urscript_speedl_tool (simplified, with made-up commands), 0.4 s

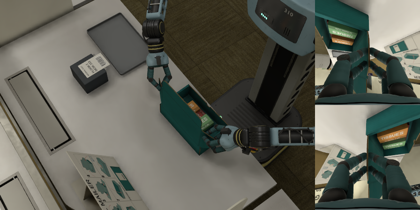R -12 1397 860, 10 70 -70, 99 2 17, 0, tips 18 -6 130, 19 7 130, -19 7 131, -19 -6 130. L 163 1398 637, -65 70 29, -43 -2 -90, 0, tips 18 8 130, 19 -5 130, -19 -6 131, -19 7 131. Base. Camera 2316, -1 87 49, 100 2 0

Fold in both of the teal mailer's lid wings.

right: speedl(in_tool([-0.002, 0.024, 0.001, 0.46, 0.00, 0.48]), a=5)
right: rq_move(255)
right: set_thumb([0.000, 0.000, 0.000])
right: set_index([0.000, 0.000, 0.000])
right: set_middle([0.000, 0.000, 0.000])
right: set_ring([0.000, 0.000, 0.000])
left: speedl(in_tool([-0.002, -0.021, 0.002, -0.49, 0.00, -0.49]), a=5)
left: rq_move(255)
left: set_thumb([0.000, 0.000, 0.000])
left: set_index([0.000, 0.000, 0.000])
left: set_middle([0.000, 0.000, 0.000])
left: set_ring([0.000, 0.000, 0.000])
set_base([0.000, 0.000, 0.000])
